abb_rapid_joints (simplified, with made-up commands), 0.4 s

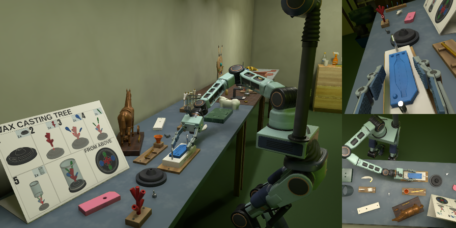R joints 29 76 69 119 5 14 81, 351 424 70, -19 90 -40, 98 21 1, 63. Torso joints 275. Base. Camera -346 1399 554, 59 -76 -27, -79 -61 -1
MoveAbsJ [29.2,75.9,69.4,119.2,5.0,14.0,81.2], v10, fine, tool0;
g_MoveTo 63.0;
Set_torso [274.6];
Set_base [0.0,0.0,0.0];

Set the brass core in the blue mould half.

MoveAbsJ [23.1,62.1,70.3,109.1,9.3,26.1,88.9], v200, fine, tool0;
g_MoveTo 54.9;
Set_base [0.0,0.2,0.0];
